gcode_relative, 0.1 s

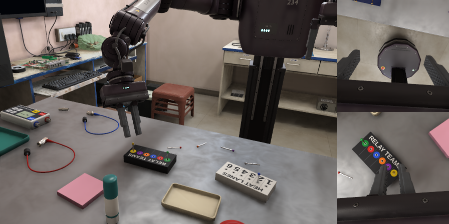R 712 -335 76, 38 38 -84, 71 -70 0, 18. L 513 116 266, 0 0 -100, 0 -100 0, 110. Camera 1259 -81 391, -88 -26 -40, -30 95 3

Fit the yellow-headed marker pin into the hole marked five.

T1 G91 G1 X-1.0 Y-0.4 Z-3.3
